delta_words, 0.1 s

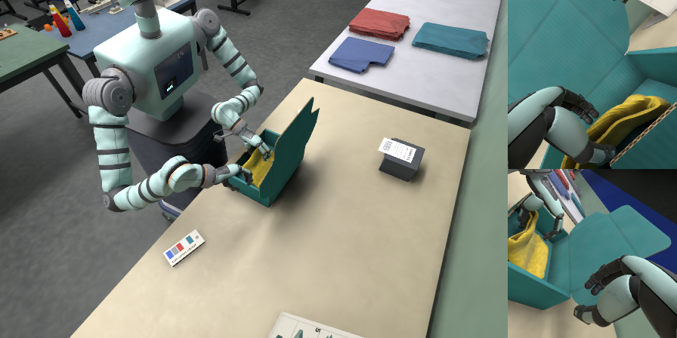R -63 644 439, 41 91 -3, 81 -35 47, 26, tips 13 20 104, 18 59 105, 4 59 105. L -6 726 616, 31 93 -21, -78 37 51, 41, tips 13 -9 104, 18 -63 105, 4 -62 105. Base. Camera 1579, -3 79 61, 100 4 0

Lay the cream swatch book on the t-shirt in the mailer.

R right 0 open 1t500500500i500500500m500500500 L up 3 close 1t500500500i500500500m500500500 B500500500
